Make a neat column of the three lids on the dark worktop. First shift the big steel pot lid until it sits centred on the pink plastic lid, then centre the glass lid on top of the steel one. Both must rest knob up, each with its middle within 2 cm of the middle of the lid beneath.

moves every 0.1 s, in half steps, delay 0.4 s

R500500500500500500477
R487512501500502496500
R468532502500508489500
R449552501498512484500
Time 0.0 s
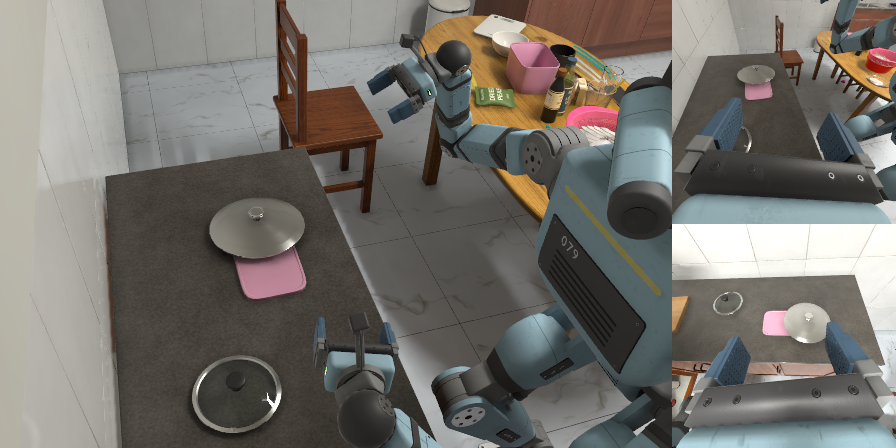C543 R534685549416544468460489591094e596750611 L517700407492521597599513505094e595755341

R436566502498514479500
R431572504499516477500
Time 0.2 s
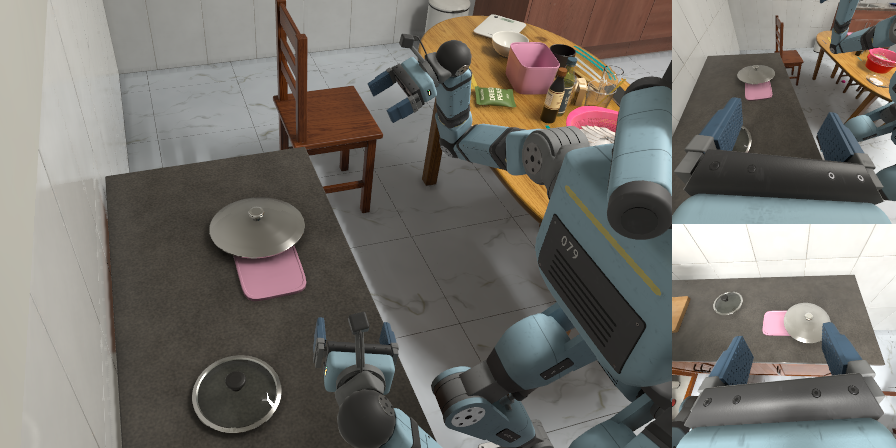C543 R533686549416545469461490591071e596750611 L518700407492521597599513505094e595755341

R431572504499516477500
R431574504499516477500
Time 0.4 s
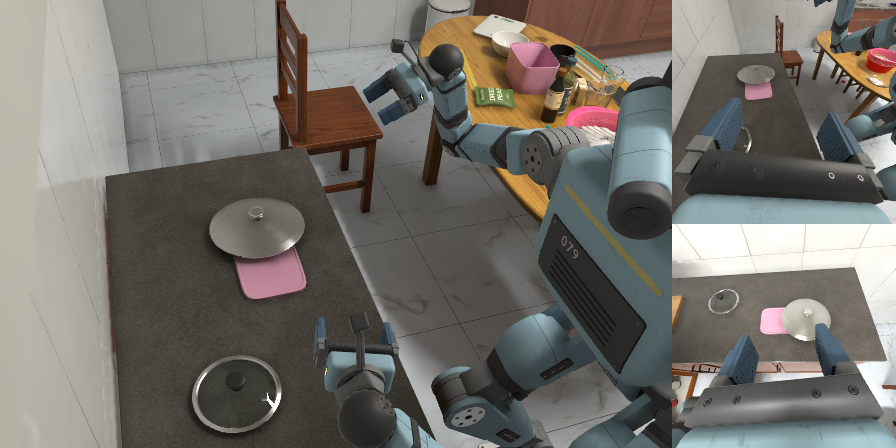C543 R529690549417549472463492593071e597750611 L518700407492521597599513505094e595755341

R428574503497516477500
R428574503497516477500
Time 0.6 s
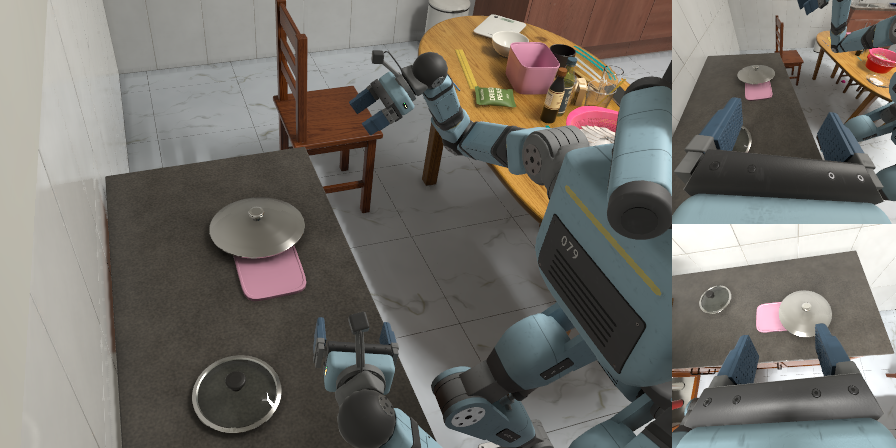C543 R521698550421556476468495595071e598749612 L517700407492521597599513505094e595755341

R430574503499516477500
R430572503499516477500
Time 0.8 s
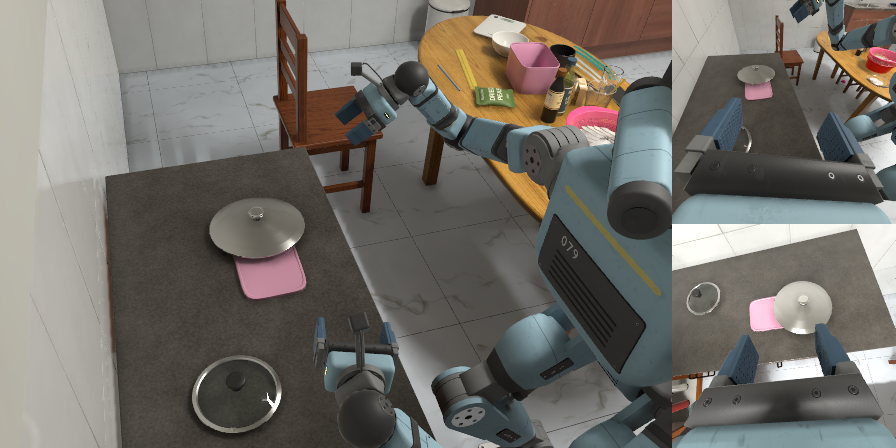C543 R514706550425563480473498596071e598746614 L517700407492521597599513505094e595755341

R431572504499516477500
R429572505497518477500e446494479
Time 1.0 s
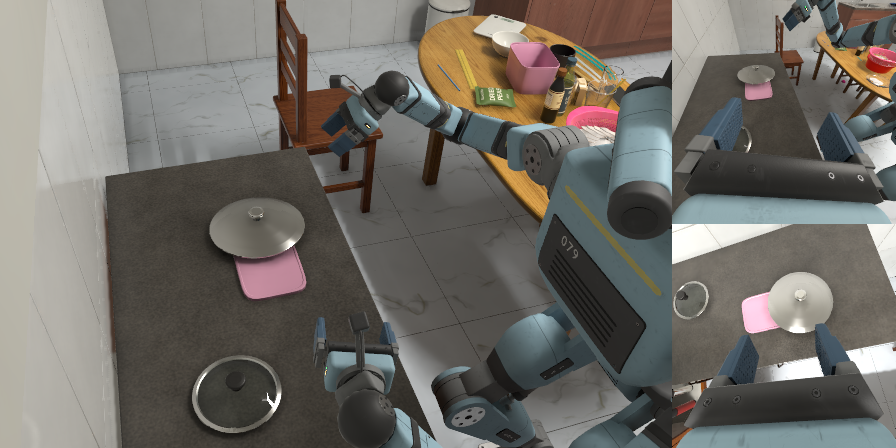C543 R505714550429569484479501598071e596742615 L517700407492521597599513505094e595755341

R429572505497518477500e437532457
R429572501499516477500
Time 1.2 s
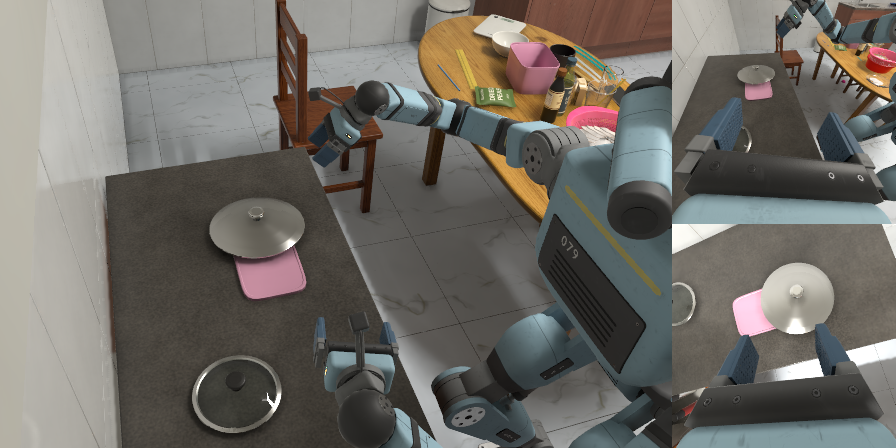C543 R498723551435575488486503599071e593736617 L517700407492521597599513505094e595755341

R429570501499516477500
R433566499498516479500
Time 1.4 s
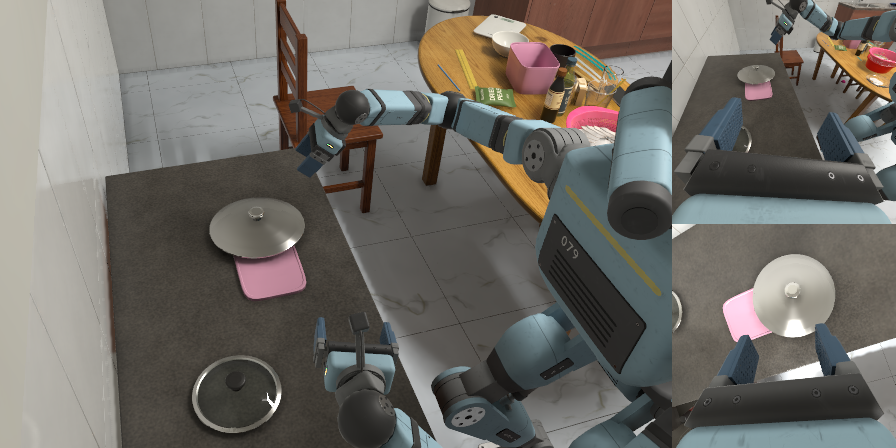C543 R490731551442581492492504600071e588731617 L518700407492521597599513505094e595755341

R437562500498514479500
R446552500500512483500
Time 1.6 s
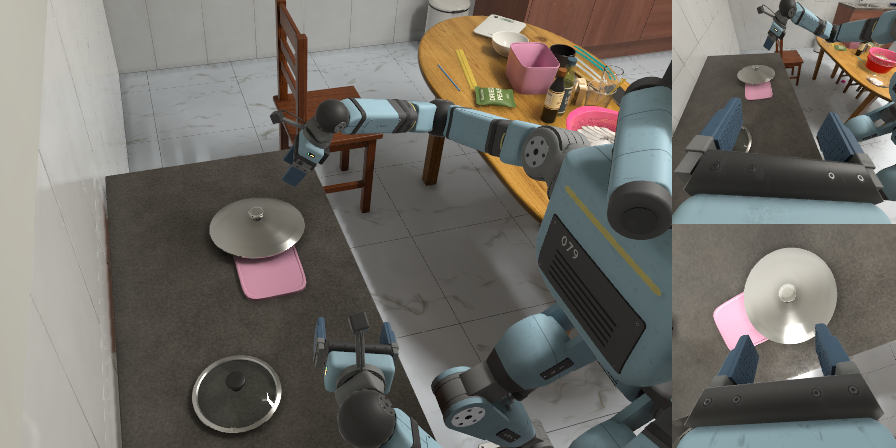C543 R482739552449586495500506600071e582734612 L517700407492521597599513505094e595755341

R456542498499510487500
R471526499499506492500
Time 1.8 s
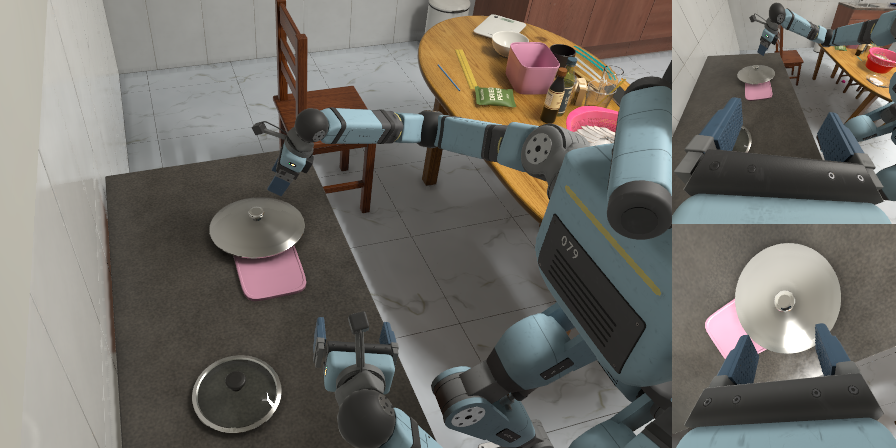C543 R474747552457590498506506600071e575739606 L517700407492521597599513505094e595755341

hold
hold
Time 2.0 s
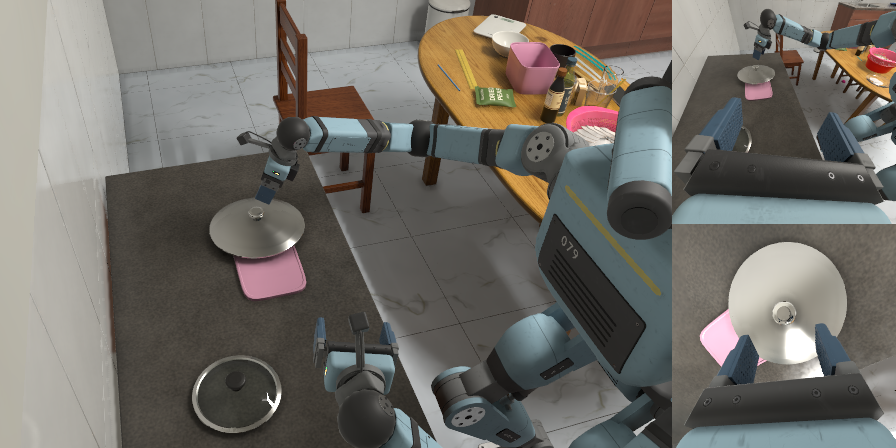C543 R467754552464593499512506599071e569742600 L517700407492521597599513505094e595755341

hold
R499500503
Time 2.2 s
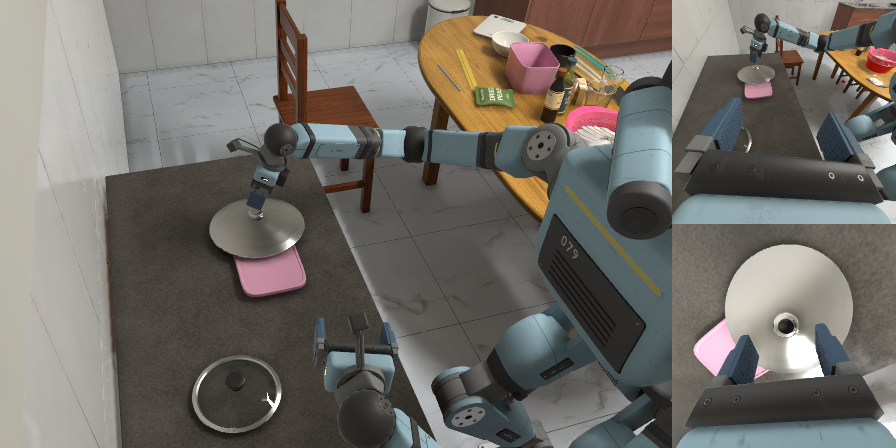C543 R463758552468595500515505599071e564744595 L517700407492521597599513505094e595755341

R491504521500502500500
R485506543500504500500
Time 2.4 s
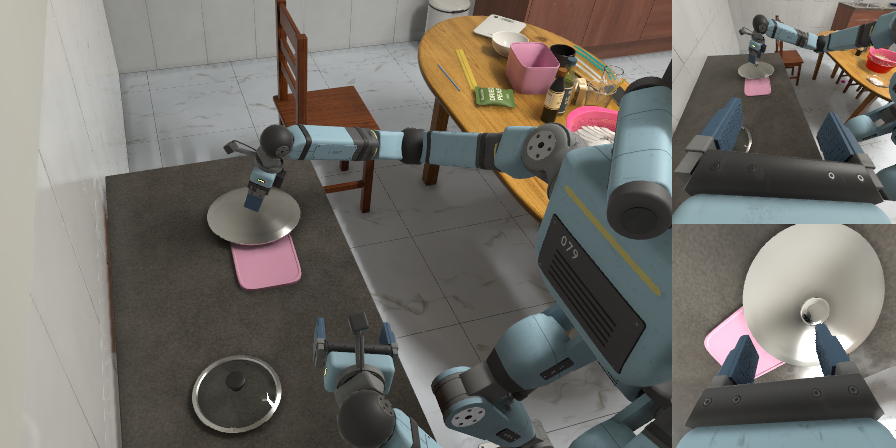C543 R462758552469595500516505599071e563745593 L517700407492521597599513505094e595755341

R481508560501506502500
R477512565501508502500
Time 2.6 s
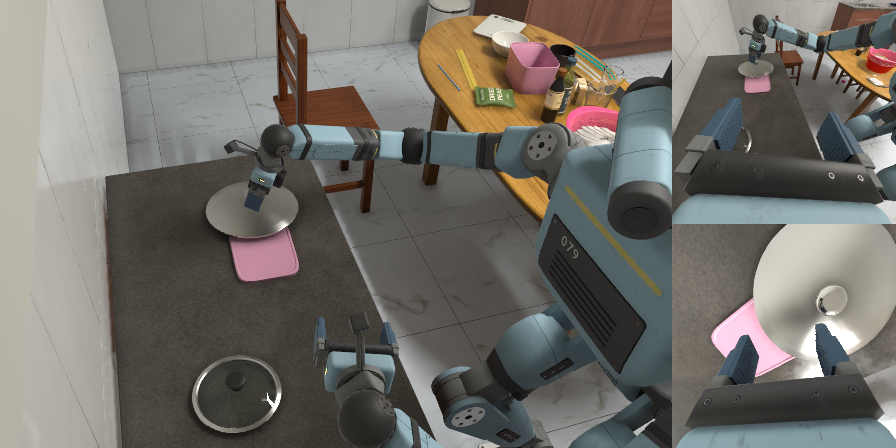C543 R463758552468595500516505599071e563745594 L518700407492521597599513505094e595755341

R480526556501508502500
R486538540503506501500e506510500
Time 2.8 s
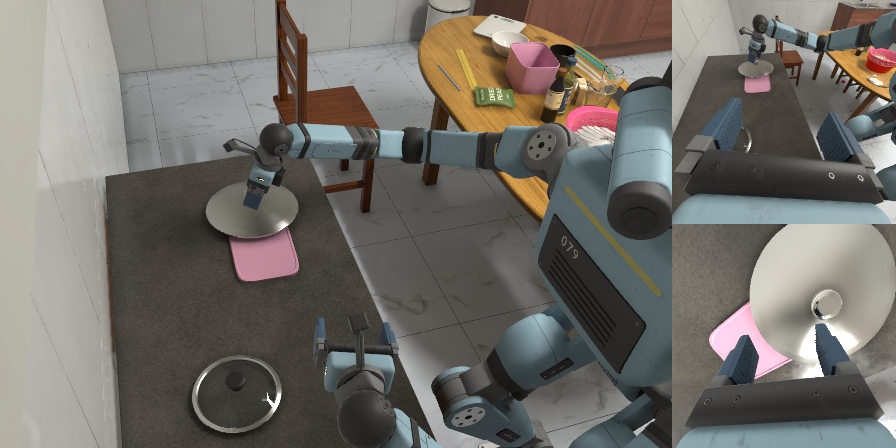C543 R461759555469595500517505598071e563744594 L517700407492521597599513505094e595755341

R495542519503504501500
R500540504500504500500
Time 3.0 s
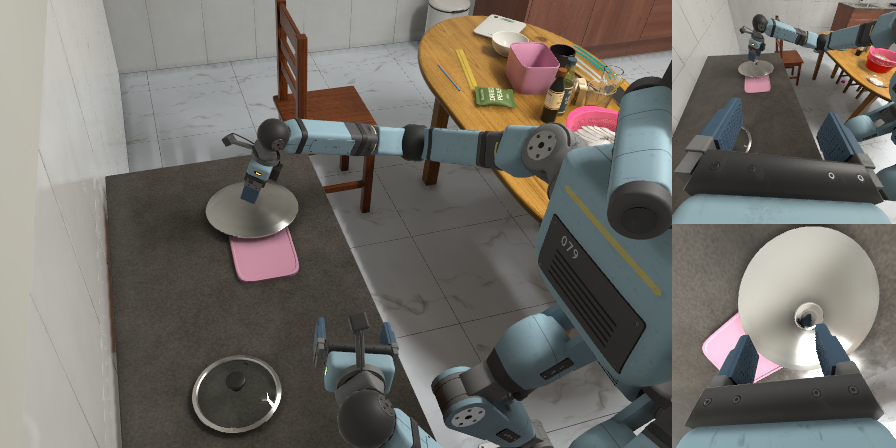C543 R459760562468595501519505598071e564743595 L518700407492521597599513505094e595755341

R501532497500504500500
R499522498
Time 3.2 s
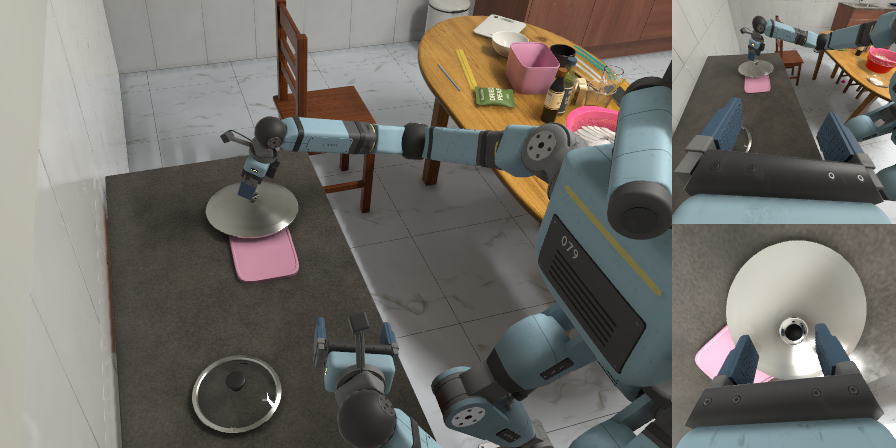C543 R457763568468595502522505597071e564742596 L517700407492521597599513505094e595755341

R499512498501502502500
hold
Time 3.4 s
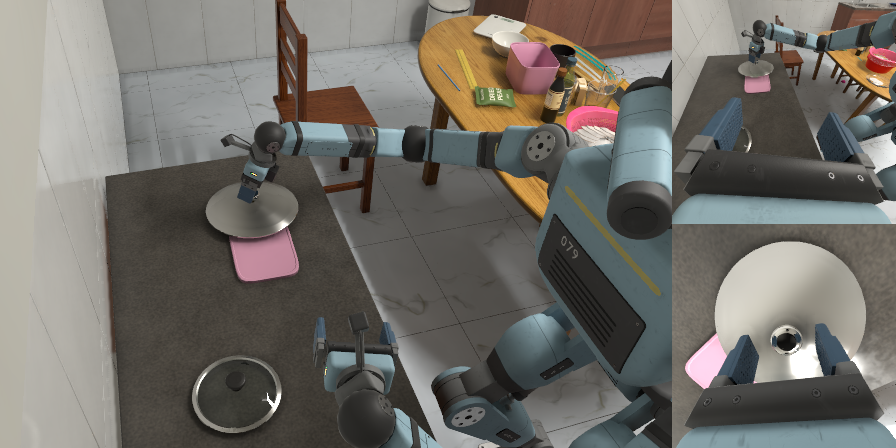C543 R456768570468595503524505597071e565744596 L517700407492521597599513505094e595755341

hold
R500500500500500500460
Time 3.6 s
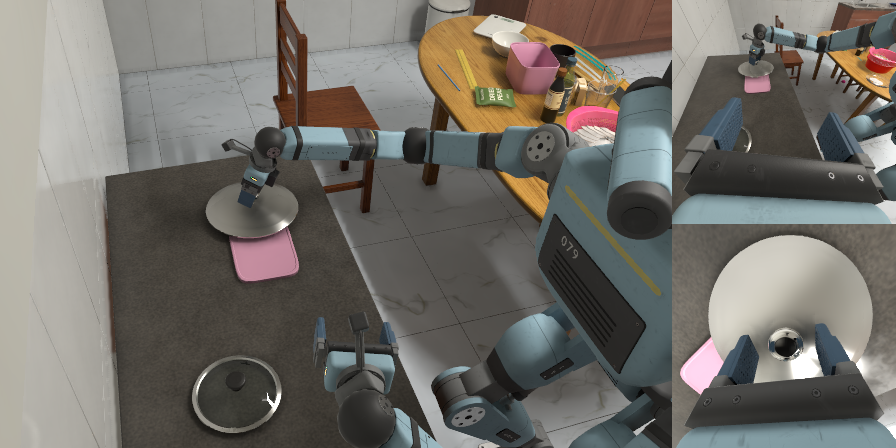C543 R456771569468595504525505597071e566745595 L517700407492521597599513505094e595755341

R500500500500500500460
R500500500500500500460
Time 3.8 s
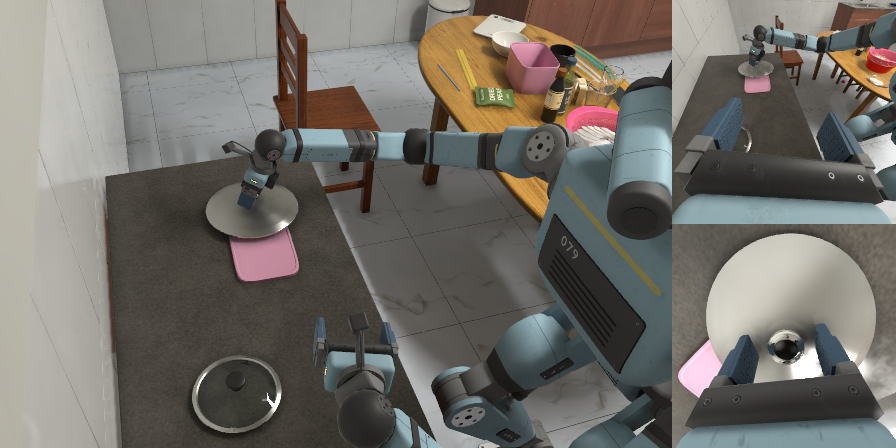C543 R456772569467594504525505597071e566746595 L517700407492521597599513505094e595755341

R500500500500500500460
R500500500500500500460
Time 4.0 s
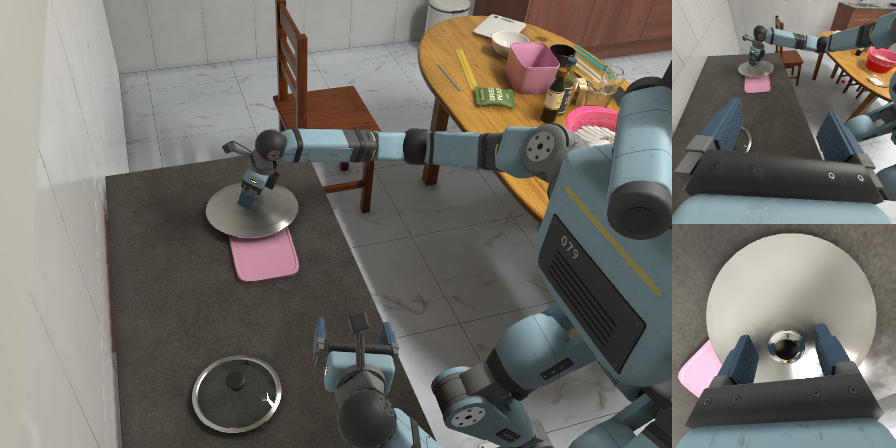C543 R456772569467594504525505597071e566746595 L517700407492521597599513505094e595755341

hold
hold
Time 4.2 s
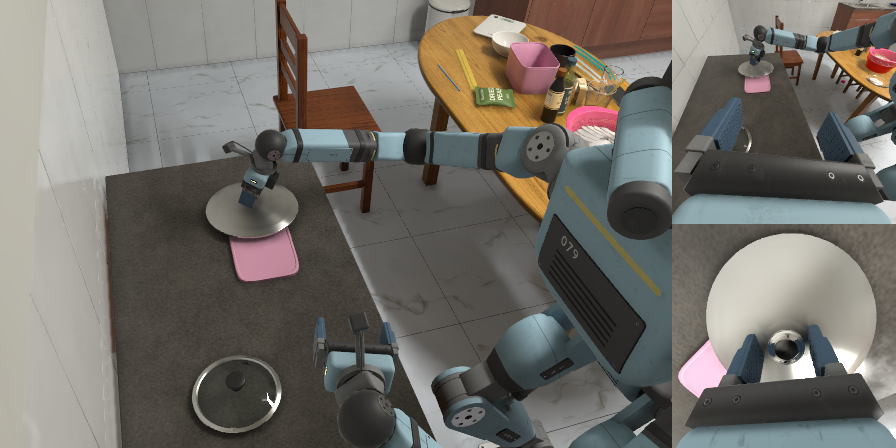C543 R456772569467594504525505597046e566746595 L517700407492521597599513505094e595755341

hold
R500486500
R500470500
R500454500
R502444499
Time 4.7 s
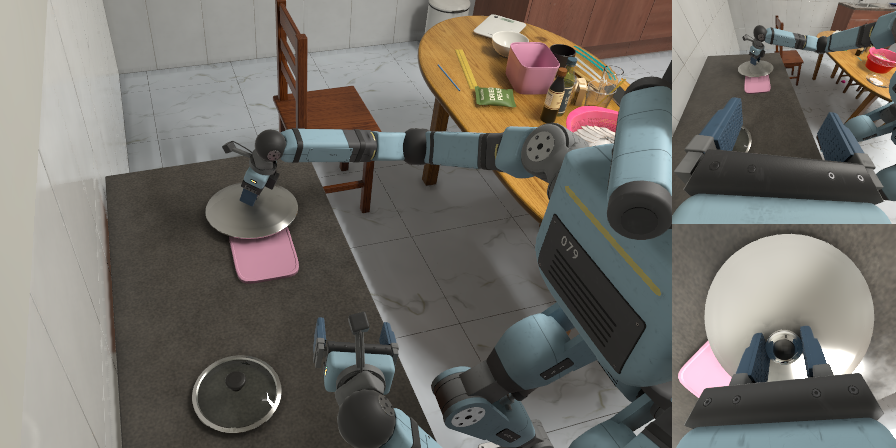C543 R456772569467594504526504597040e566746595 L517700407492521597599513505094e595755341

R502448499
R500460500
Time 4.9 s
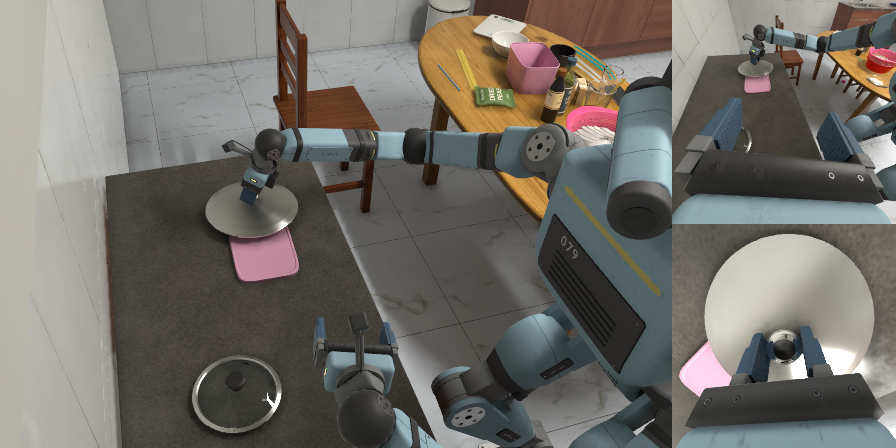C543 R456770569467594504526504597040e566746595 L517700407492521597599513505094e595755341

R498478501
R500492500
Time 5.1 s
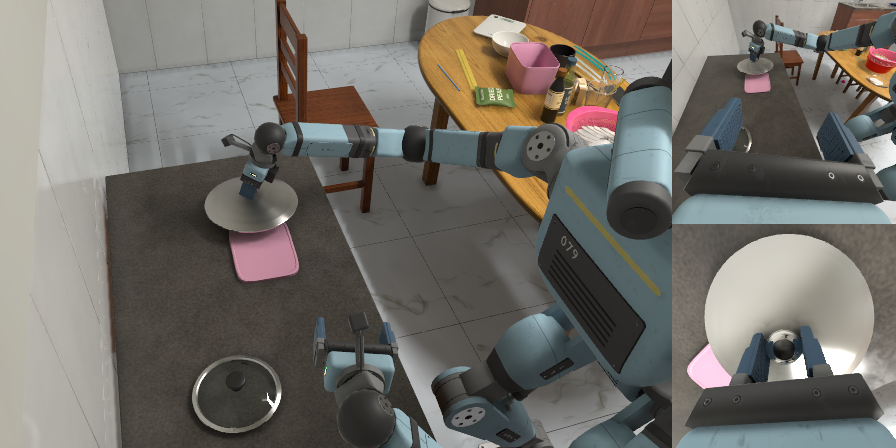C543 R456765569467594504526504597040e565744596 L517700407492521597599513505094e595755341

hold
hold
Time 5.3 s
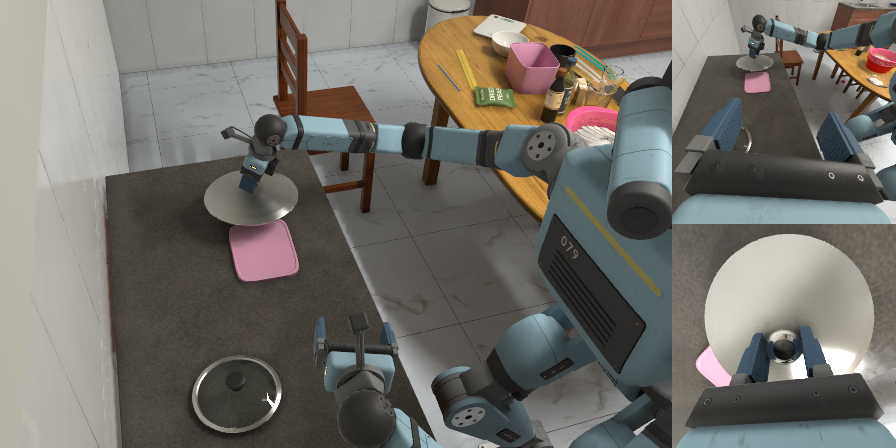C543 R457760569467594504526504597040e564742596 L517700407492521597599513505094e595755341

R507498484500496500500
R512500465502494499500
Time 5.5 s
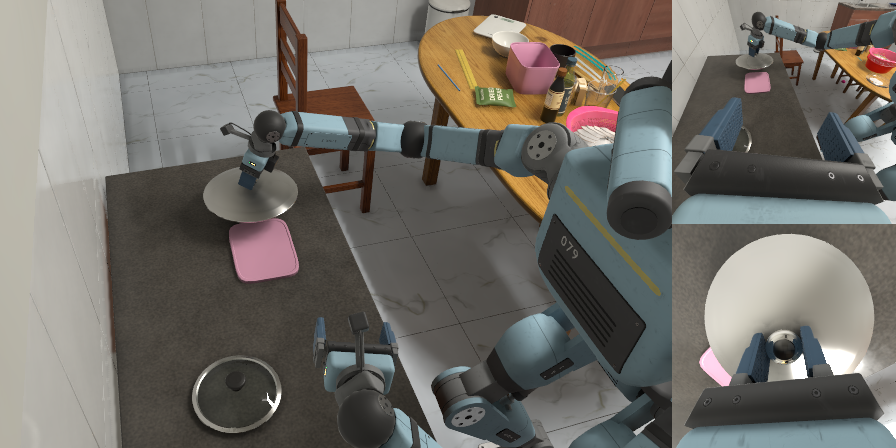C543 R456758569467594504525505597040e564741596 L517700407492521597599513505094e595755341

R516502444503492501500e497516486
R521502429503488501500
R524504421502488499500
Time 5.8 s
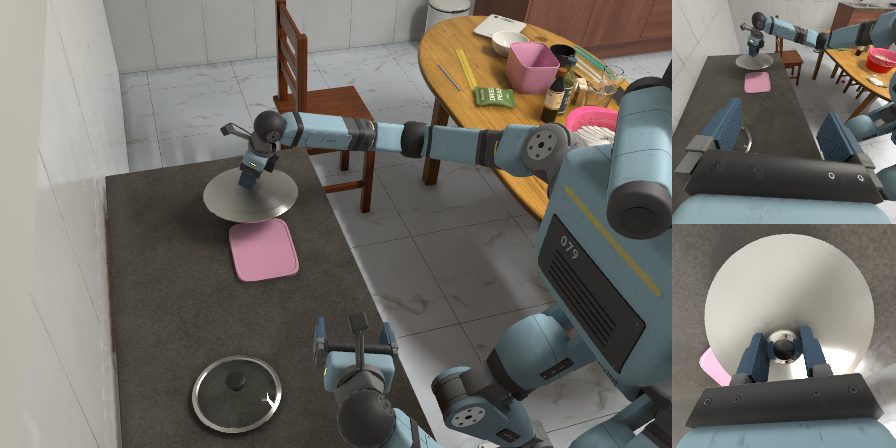C543 R456758569467594504526505597040e564741596 L517700407492521597599513505094e595755341

R522502422502488499500
R520502427503488501500
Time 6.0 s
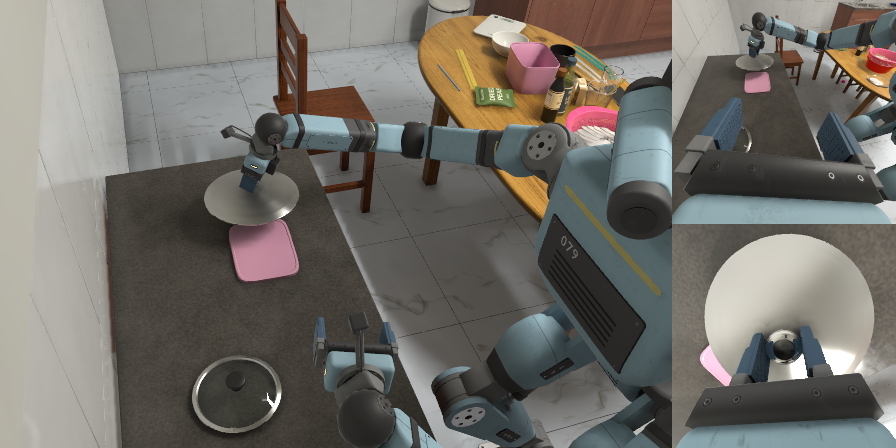C543 R458759565467594504523504597040e564742596 L517700407492521597599513505094e595755341

R520504432501488502500
R517510441501490502500
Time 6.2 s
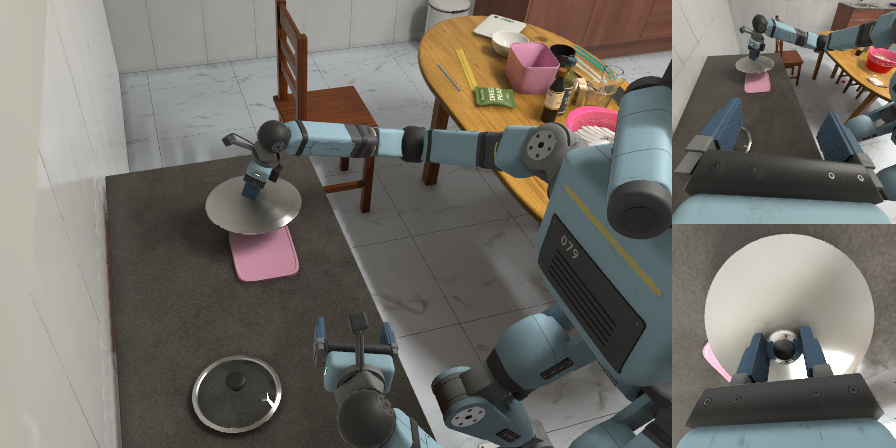C543 R460759558466594504519503598040e564744594 L517700407492521597599513505094e595754341

R513518454502492499500
R509528470500494500500
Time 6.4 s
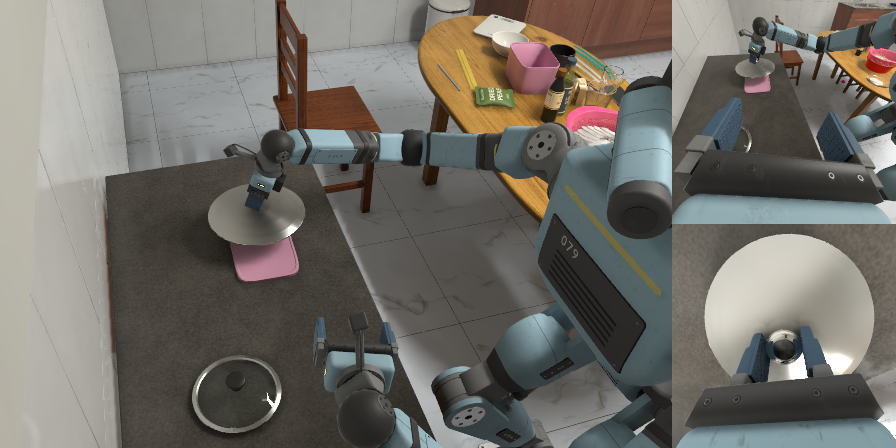C543 R462760549467594503514502599040e563746592 L517700407492521597599513505094e595755341

R506532483500496500500
R503530492
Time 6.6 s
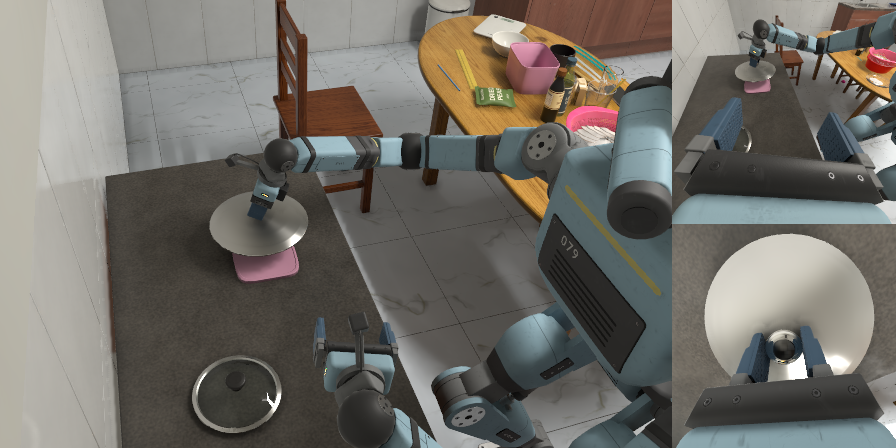C543 R465760541466594502510501599040e562747590 L517700407492521597599513505094e595755341

R501524497
R502518499
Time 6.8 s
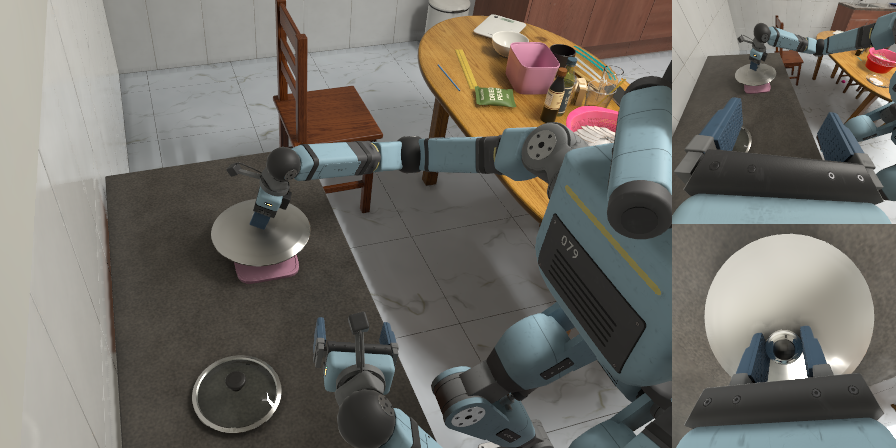C543 R466763536466594502507500600040e561749589 L517700407492521597599513505094e595755341

R500512500
R500504500
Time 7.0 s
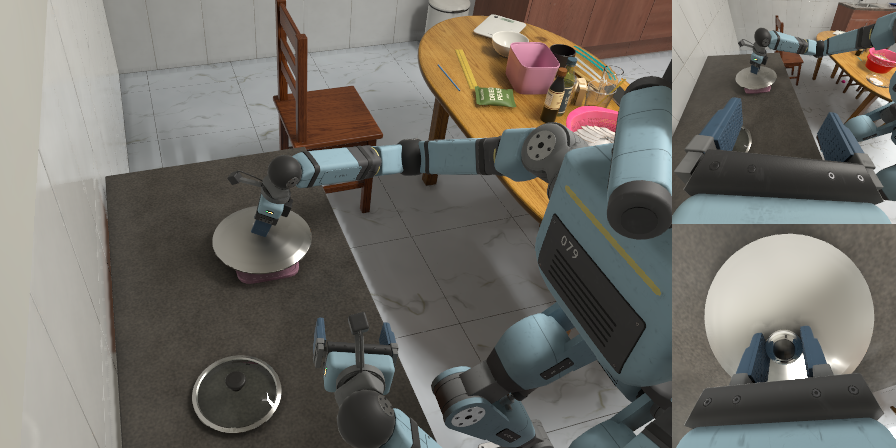C543 R467767534466594501505501600040e562750588 L517700407492521597599513505094e595755341

hold
hold
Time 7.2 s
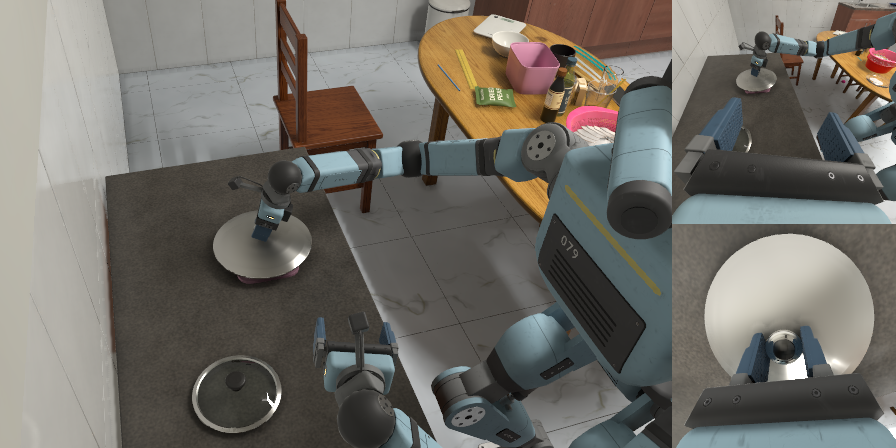C543 R467770534466594501505500600040e562751588 L517700407492521597599513505094e595755341

R500502500498500501530
hold
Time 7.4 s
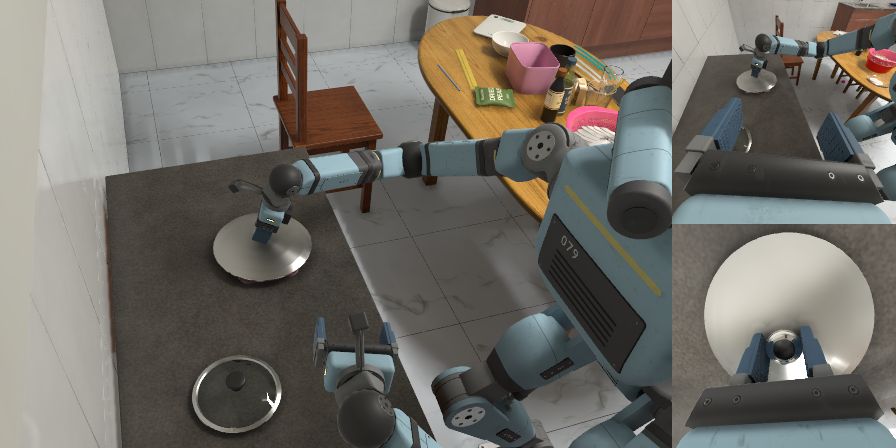C543 R467771534466594502505500600040e563751588 L517700407492521597599513505094e595754341

hold
hold
hold
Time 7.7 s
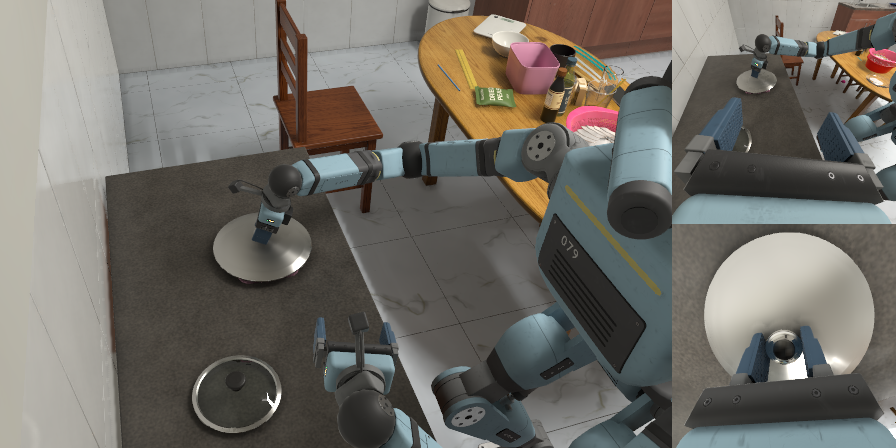C543 R467771534466594502505500600040e563751588 L517700407492521597599513505094e595754341

hold
hold
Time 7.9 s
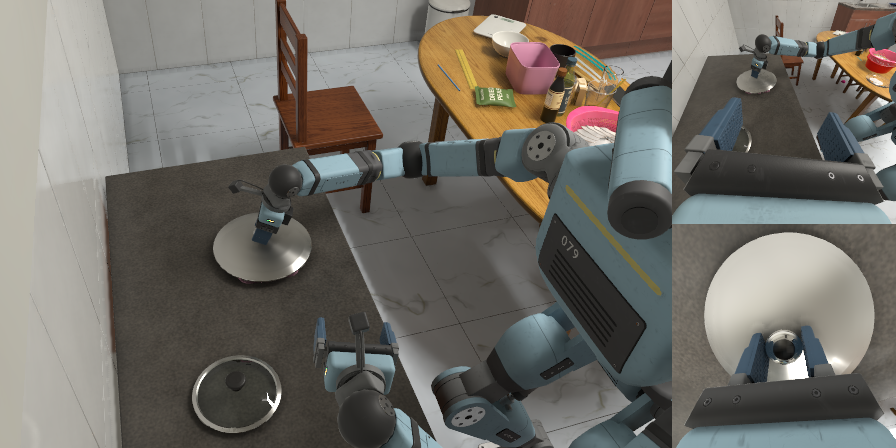C543 R467771533465594502505500600052e563751588 L518700407492521597599513505094e595754341

hold
R500470500500498500500e495498498
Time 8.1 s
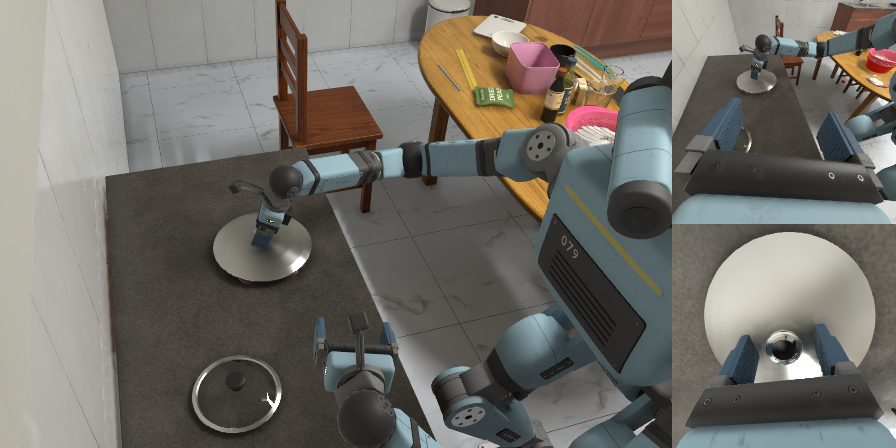C543 R467772534465594501505500600070e563752588 L517700407492521597599513505094e595755341

R500440496500496500500
R500422478500492500500
R499424455500486500500
R498450425500484500500
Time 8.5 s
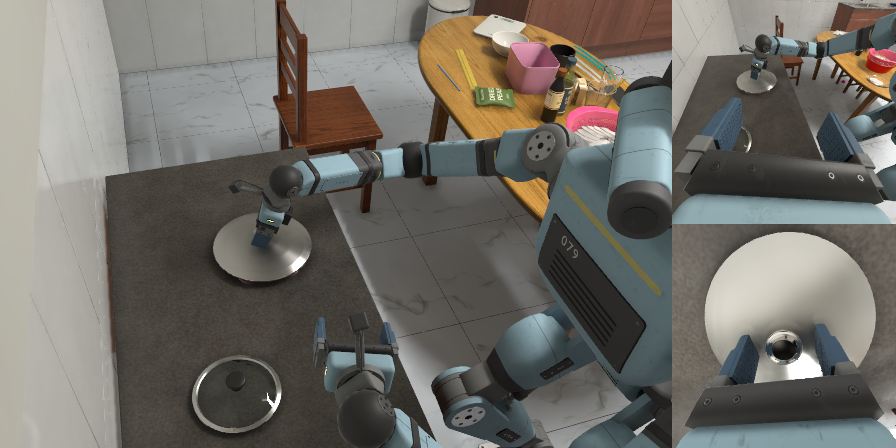C543 R467772534465594501505500600070e563752588 L517700407492521597599513505094e595755341

R496480405500484500500
R496498396501484502500
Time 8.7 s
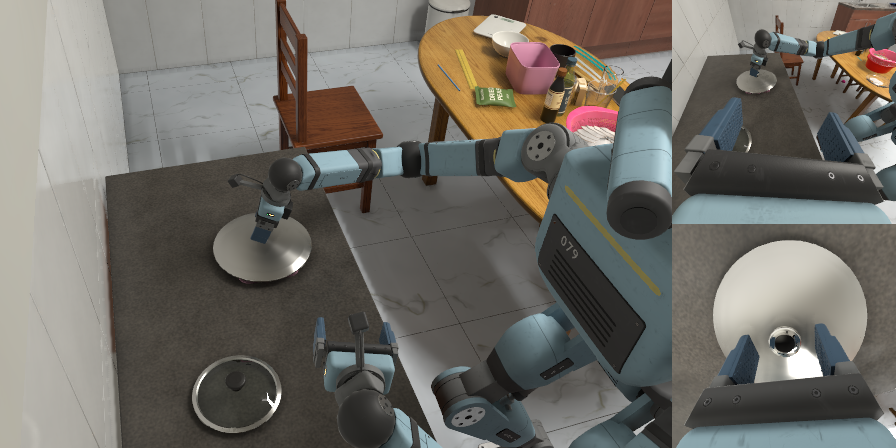C543 R467763533465594501503500600070e560749587 L517700407492521597599513505094e595755341

R496504396501486502500
R498504395500486500500e467514429
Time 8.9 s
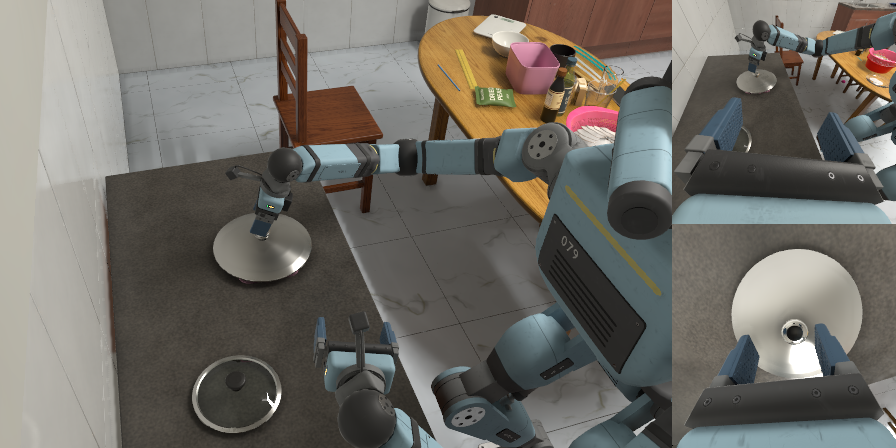C543 R467756528465594499498501600070e558748585 L518700407492521597599513505094e595755341

R496504394498484501500e470514426
R496506394498484501500
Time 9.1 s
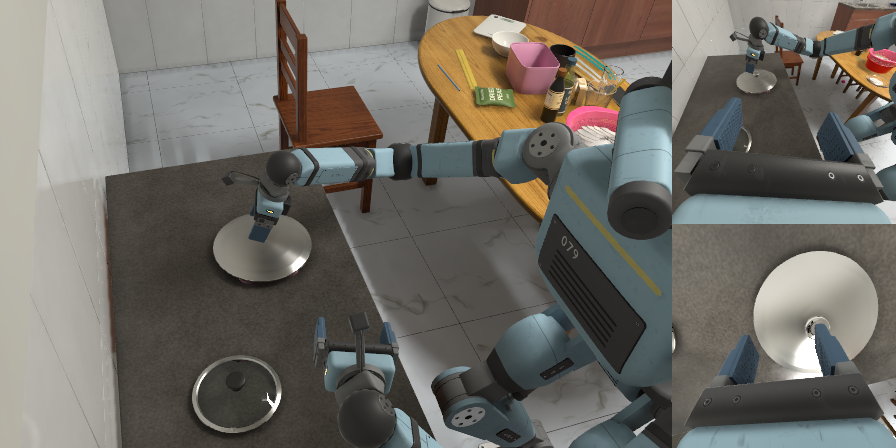C543 R466754518465594497492501600070e553748579 L517700407492521597599513505094e595755341

R498506395501484502500
R498504395501484502500
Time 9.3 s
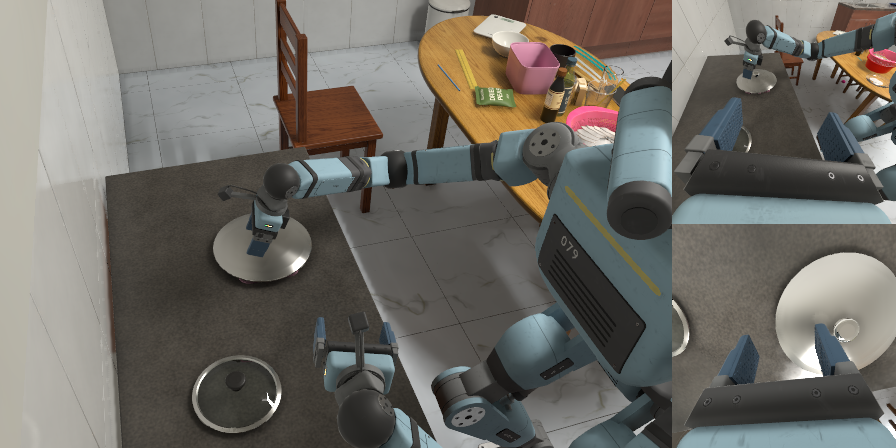C543 R466754506465594495487500599070e549749572 L517700407492521597599513505094e595755341

R498504395498484501500
R498504395498484501500
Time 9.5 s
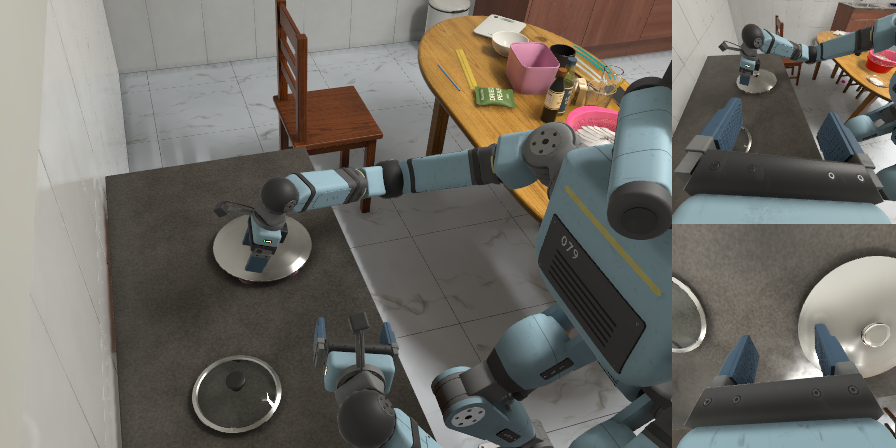C543 R465755491465593492479500598070e544751560 L517700407492521597599513505094e595755341

R496504396499486503500e482498419
R496506394501486502500
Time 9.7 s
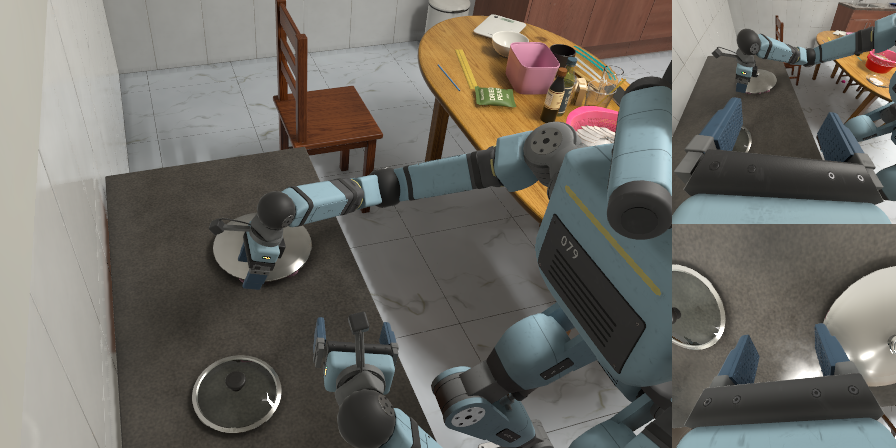C543 R465755483465593491475500597070e542751556 L517700407492521597599513505094e595755341

R498510395500484500500
R499512403498484501500
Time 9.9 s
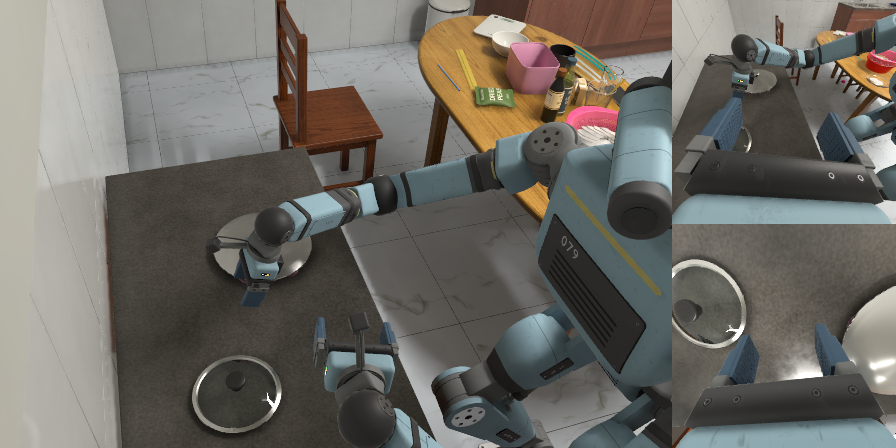C543 R465756471466593489469500595070e539751548 L517700407492521597599513505094e595755341

R499514412498486501500
R498514427499490503500
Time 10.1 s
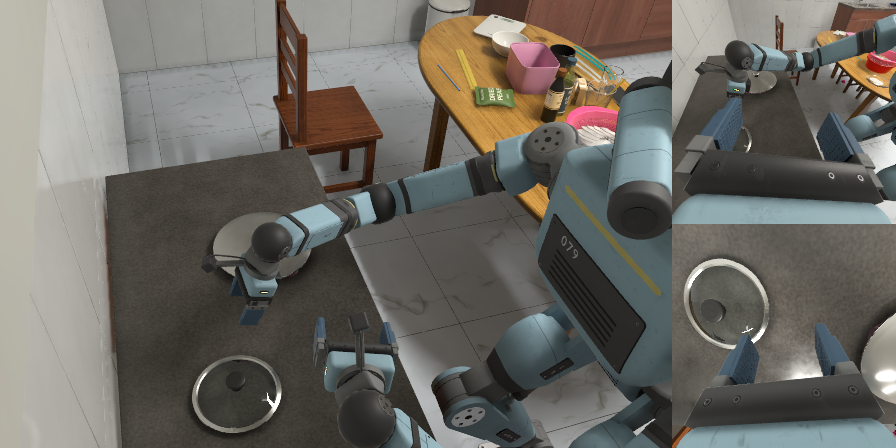C543 R465756459466593486463500593070e537750539 L517700407492521597599513505094e595755341

R500512446501492502500
R499508472
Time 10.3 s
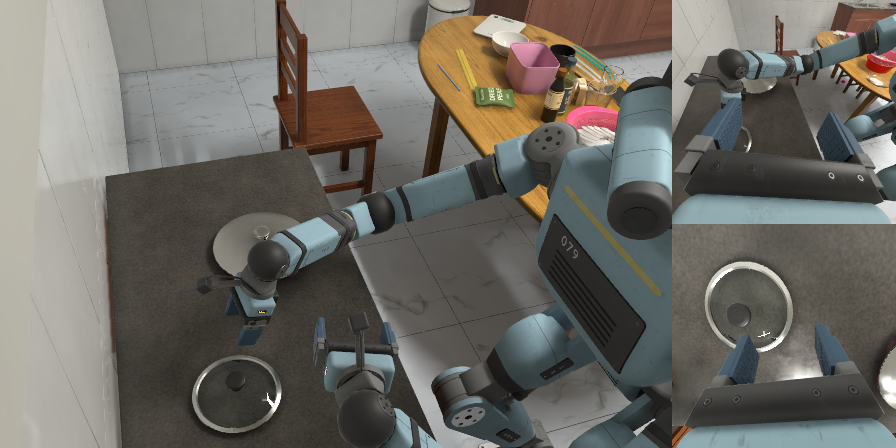C543 R464757447467593485458500591070e536749530 L517700407492521597599513505094e595755341

hold
R500498500498500501500
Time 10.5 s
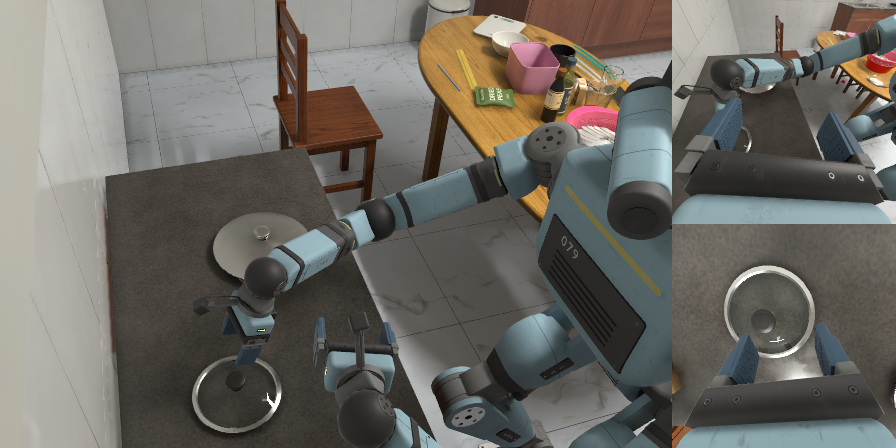C543 R464759437468593483453500588070e535747522 L517700407492521597599513505094e595755341

hold
R500504500
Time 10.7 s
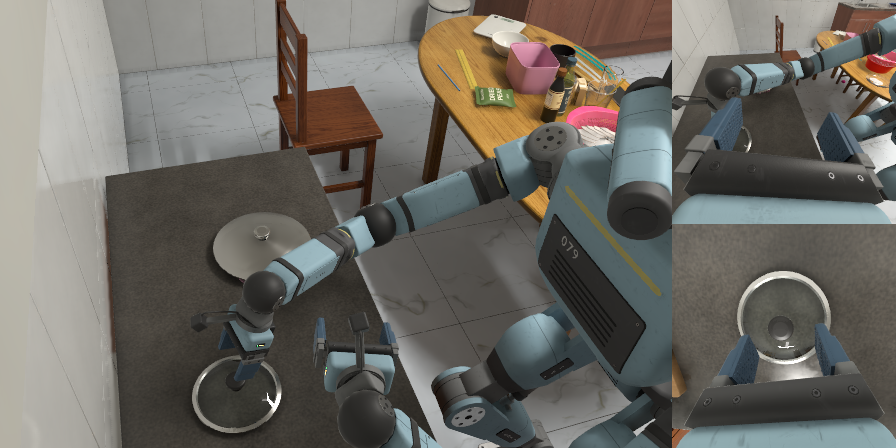C543 R464760430468593482450499587070e535746517 L517700407492521597599513505094e595755341

R497524499
R495544498e511520495
